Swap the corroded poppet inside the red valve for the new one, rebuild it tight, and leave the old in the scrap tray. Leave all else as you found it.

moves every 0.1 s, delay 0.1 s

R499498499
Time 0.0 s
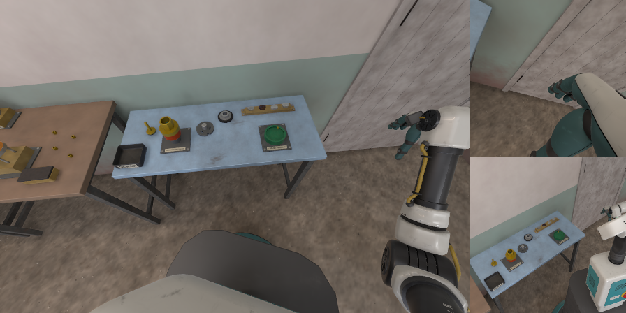C560 R621621334500600500527500596096t515488623i521606624m504606625r487607622l472604602e588613248 E516551

R499492499
R499484499
R499472500
R499463500
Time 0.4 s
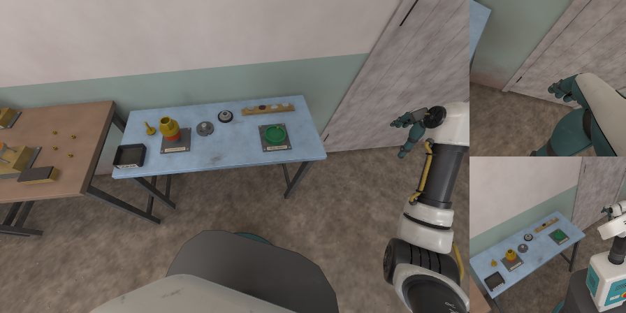C560 R621615334500600500527500596096t515488623i521606624m504606625r487607622l472604602e589611250 E516551

R499463499
R498471499
R499482500
R499492500
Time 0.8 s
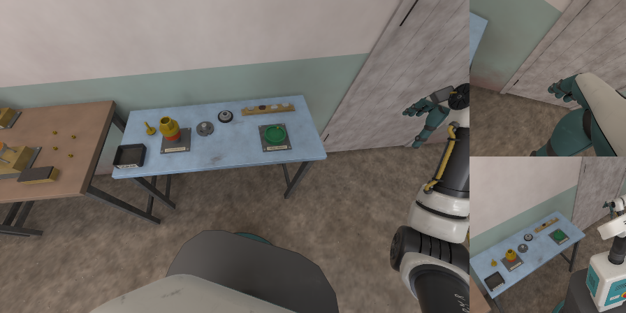C560 R622603334500600500527500596096t515488623i521606624m504606625r487607622l472604602e591606255 E516551

hold
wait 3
R498497499
R497496499
hold
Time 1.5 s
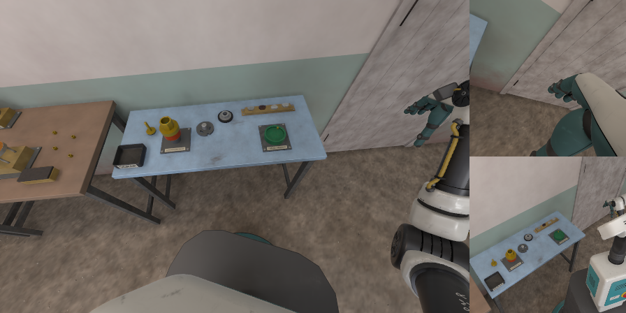C560 R621603334500600500527500596096t515488623i521606624m504606625r487607622l472604602e591606255 E516551

hold
hold
B500501502
B499503509
B498506519
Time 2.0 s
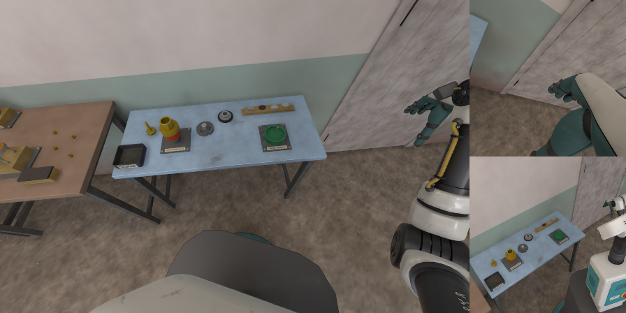C560 R621603334500600500527500596096t515488623i521606624m504606625r487607622l472604602e591606255 E516551

B498509530
B497512540
B496515548
B495517556
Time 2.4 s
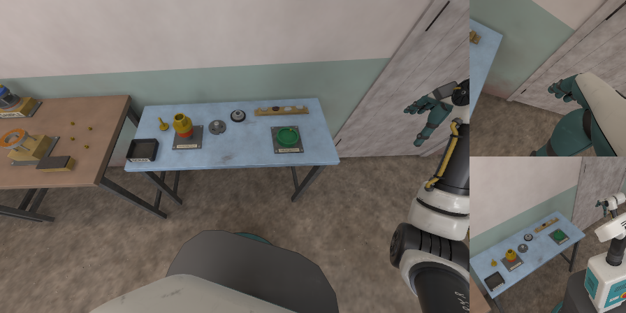C560 R621603334500600500527500596096t515488623i521606624m504606625r487607622l472604602e589606257 E516551

B495519563
B494521570
B493523574
R499498499 B493524577
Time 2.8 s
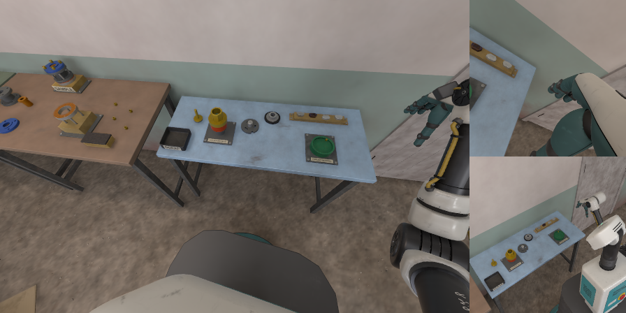C560 R621603334500600500527500596096t515488623i521606624m504606625r487607622l472604602e588606258 E516551

B493524580
B492524581
B492525581
B493525579
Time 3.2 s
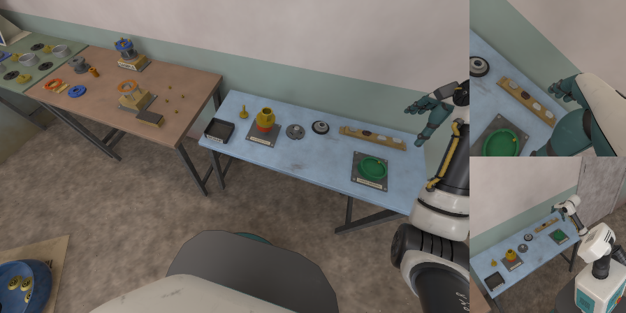C560 R621603333500600500527500596096t515488623i521606624m504606625r487607622l472604602e589606257 E516551

B493524577
B493522572
B494520567
B495518561
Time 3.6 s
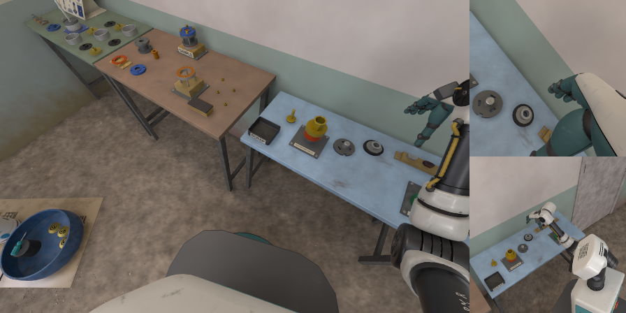C560 R621603333500600500527500596096t515488623i521606624m504606625r487607622l472604602e590606257 E516551

B495516553
B496513543
B497511535
B498508525
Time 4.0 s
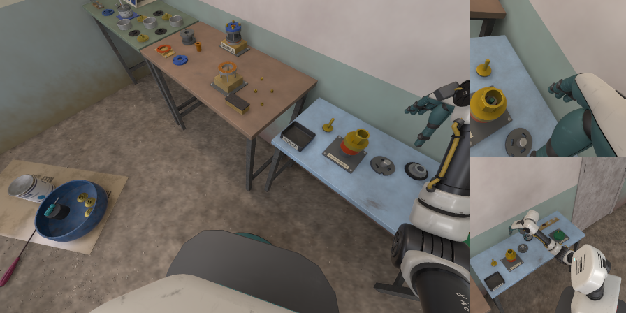C560 R622603333500600500527500596096t515488623i521606624m504606625r487607622l472604602e591606256 E516551

B499504515
hold
hold
hold
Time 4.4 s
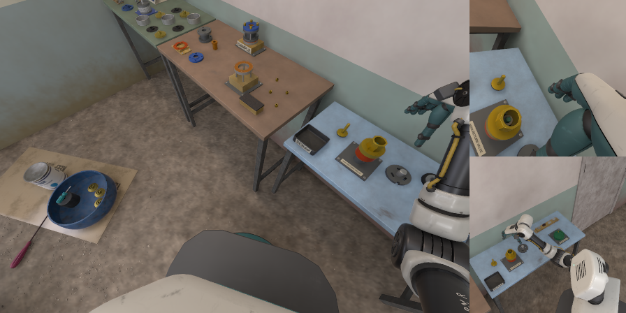C560 R622603334500600500527500596096t515488623i521606624m504606625r487607622l472604602e592606255 E516551

hold
hold
hold
hold
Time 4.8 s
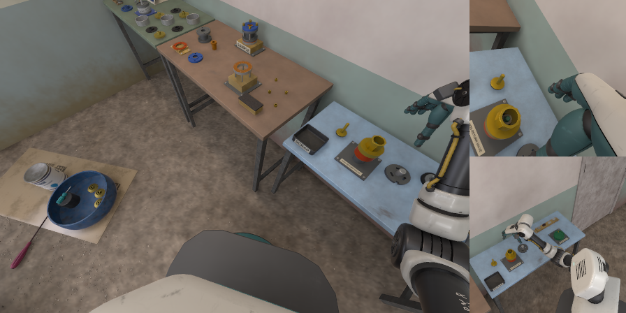C560 R621603334500600500527500596096t515488623i521606624m504606625r487607622l472604602e592606255 E516551

hold
E489498
E463495
E429491
E397487
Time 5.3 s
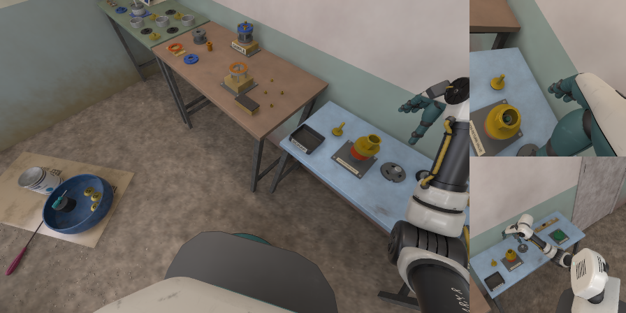C559 R613603342500600500519500598096t515488623i521606624m504606625r487607622l472604602e589606262 E512550

E377484
E373483
E387485
E416489
